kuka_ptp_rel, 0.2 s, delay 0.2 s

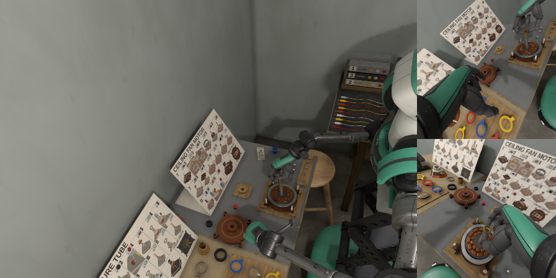R joints 7 14 -31 110 22 -64 28, 412 18 128, -11 40 -91, 97 25 -1, 8, tips 18 30 106, 18 62 108, 6 44 66, -10 42 59, -22 40 54. L joints 64 88 -86 110 108 -36 -26, 399 322 187, -11 -14 -98, -82 58 1, 55, tips 15 1 124, 15 -94 125, 6 -43 74, -10 -40 66, -22 -39 59. Torso joints 357. Base. Camera 238 836 1235, 37 -62 -70, -91 -39 -13

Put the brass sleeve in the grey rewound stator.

R: PTP_REL {A1 -0.19, A2 0.02, A3 -0.09, A4 -0.60, A5 -0.02, A6 0.75, A7 -0.21}
R: GRIP(5.4)
